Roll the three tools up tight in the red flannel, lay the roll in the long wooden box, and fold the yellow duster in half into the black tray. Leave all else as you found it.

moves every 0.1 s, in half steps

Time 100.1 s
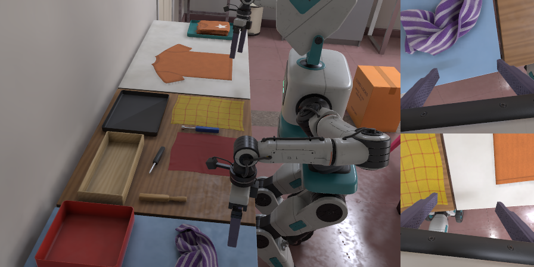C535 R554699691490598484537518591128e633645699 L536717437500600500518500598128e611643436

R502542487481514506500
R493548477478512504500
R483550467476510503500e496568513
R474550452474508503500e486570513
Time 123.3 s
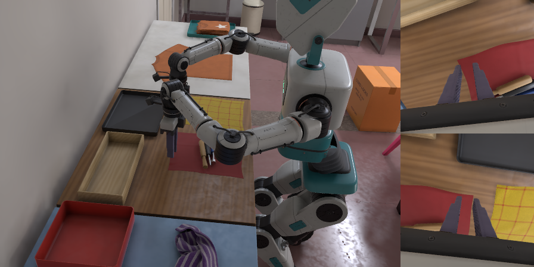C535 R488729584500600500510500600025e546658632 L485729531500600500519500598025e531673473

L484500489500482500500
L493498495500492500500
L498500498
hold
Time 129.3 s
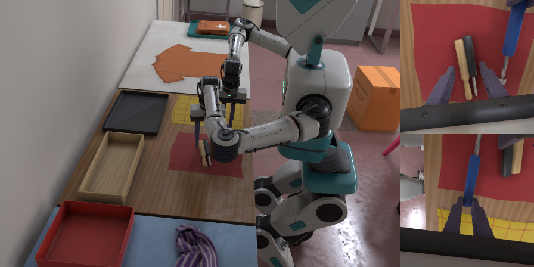C535 R539732585500600500400500510019e553654659 L517734554500600500599500511054e528678481

L502532500
L500530500
L500522500
L500512500500498500497
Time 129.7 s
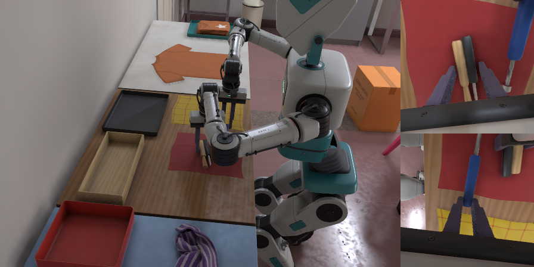C535 R539732585500600500400500510019e553654659 L517742554500600500599500511051e528681480

L500506500
L500504500500500500497
hold
L500500500500500500497
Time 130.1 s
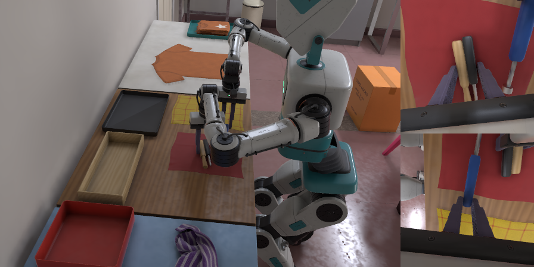C535 R539732585500600500400500510019e553654659 L517742554500600500599500512045e528681480

hold
L500500500500500500497
hold
L500500500500500500497
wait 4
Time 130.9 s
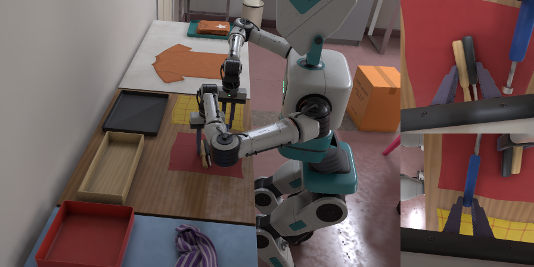C535 R539732585500600500400500510019e553654659 L517742554500600500599500512039e528681480

L502494502500504500500
L505490503500508500500
L509492506502514500500e498490502
L512498508500520500500
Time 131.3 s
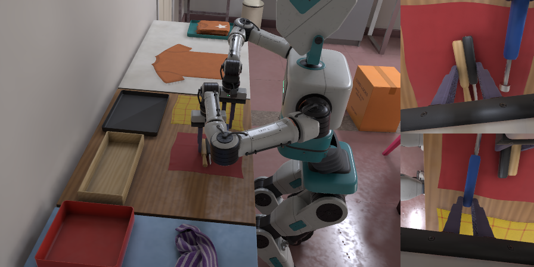C535 R539732585500600500400500510019e553654659 L518741555500600500600500506039e528680481

L512500508500522500500
L514500507500522500500
L509502506500514500500
L505506503500506500508
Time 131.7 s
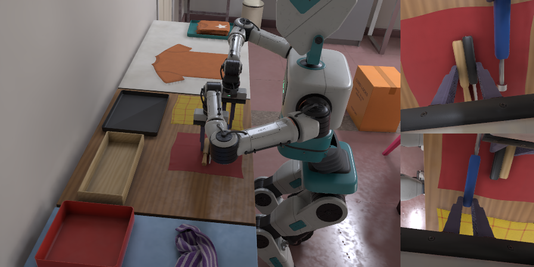C535 R539732585500600500400500510019e553654659 L521742557500600500600500491039e528680482

hold
L500504500
hold
hold
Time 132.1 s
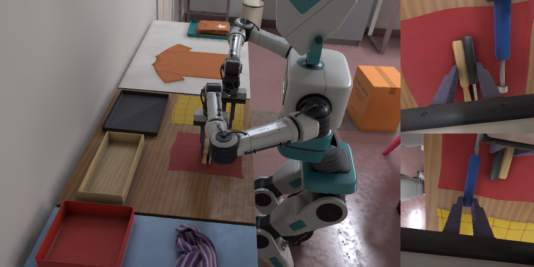C535 R539732585500600500400500510019e553654659 L521742557500600500600500490039e528681482

hold
hold
hold
hold
L500480498
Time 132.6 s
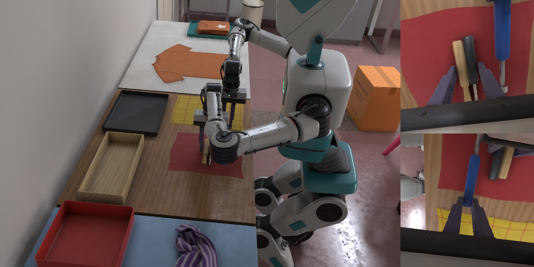C535 R539732585500600500400500510019e553654658 L521742557500600500600500490047e528681482

L500460498
L493448495500494500500
L486448491500482500496
L472466481500466500500
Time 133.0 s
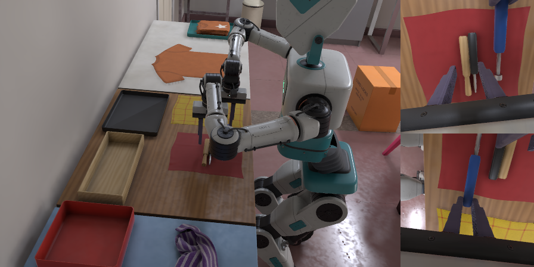C535 R539732585500600500400500510019e553654658 L519732556500600501600500497047e527676481

R498500498 L460488473500454500493
R484500489 L453498468500448500500
R469498478 L453498467500444500497
R455498468 L451498467500442500500e507490482
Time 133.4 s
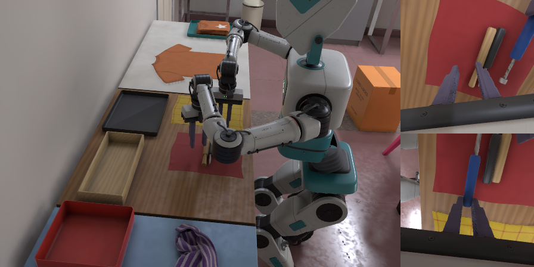C535 R535732582501600500400501510019e552655656 L509730548500600500592500540037e529675477

R448500463 L450498465500442500497
R446502464 L451496467500442500500
R450504465 L450496465500442500497
R467514478 L451496467500444500500
